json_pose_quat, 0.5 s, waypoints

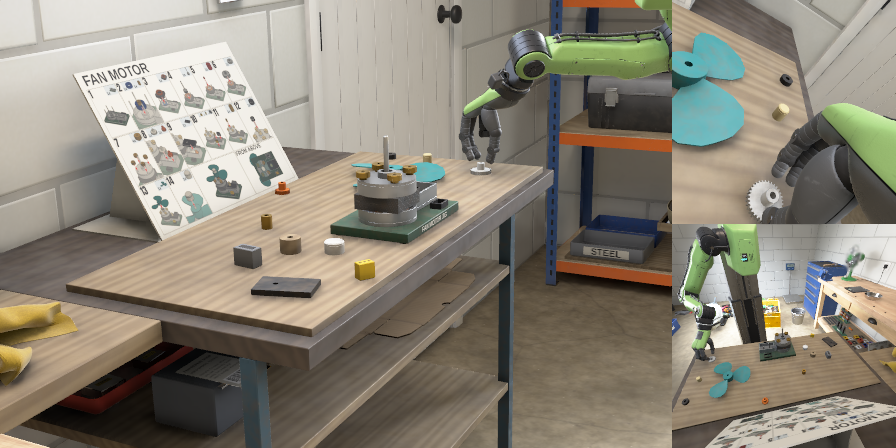R 360 -363 48, 0 -1 -100, 71 -70 0, 28, tips 15 25 124, 23 68 126, 6 68 125, -10 41 66. Base. Camera 304 1544 491, 17 -94 -29, -99 -16 -4
{"arm": {"position": [0.360, -0.363, 0.048], "rotation": [0.003, 0.922, 0.387, -0.002], "gripper": 0.028, "thumb": [0.015, 0.025, 0.124], "index": [0.023, 0.068, 0.126], "middle": [0.006, 0.068, 0.125], "ring": [-0.010, 0.041, 0.066]}, "base": [0.000, 0.000, 0.000]}

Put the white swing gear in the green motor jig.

{"arm": {"position": [0.361, -0.362, 0.036], "rotation": [0.000, 0.917, 0.400, 0.000], "gripper": 0.029, "thumb": [0.015, 0.024, 0.124], "index": [0.023, 0.067, 0.126], "ring": [-0.010, 0.041, 0.065]}}
